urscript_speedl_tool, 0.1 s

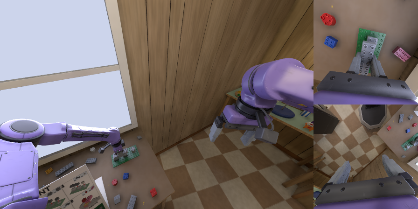R 242 306 207, 0 100 0, -99 0 13, 94. L -253 716 369, 0 100 0, -47 0 88, 31. Base. Camera 794, 0 61 79, 100 0 0

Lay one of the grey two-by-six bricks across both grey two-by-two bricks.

speedl(in_tool([0.000, 0.000, 0.000, 0.00, 0.00, 0.00]), a=5) # right
rq_move(0) # right
speedl(in_tool([0.006, 0.008, 0.004, 0.00, 0.00, 0.00]), a=5) # left
rq_move(202) # left
set_base([0.000, 0.000, 0.00])
